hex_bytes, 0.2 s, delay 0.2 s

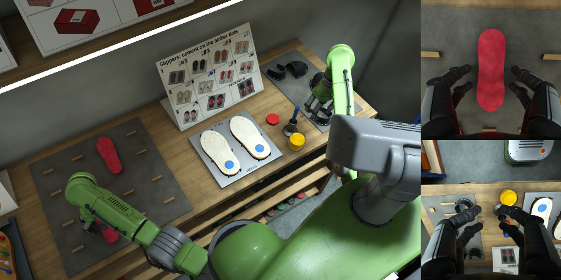R 385 1009 782, 0 100 0, -86 0 -51, 32, tips 19 -24 147, 18 24 147, -18 24 147, -18 -24 147. L -368 1163 429, 0 100 0, -86 0 -51, 70, tips 19 43 147, 18 -43 147, -18 -43 147, -18 44 147. Base. Camera 1192, 0 84 54, 100 0 0

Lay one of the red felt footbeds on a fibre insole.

800800800800800800BE680080080080080080080080080080080080080080080080080080077D8007DC8008008168008008238008007EA800800800800
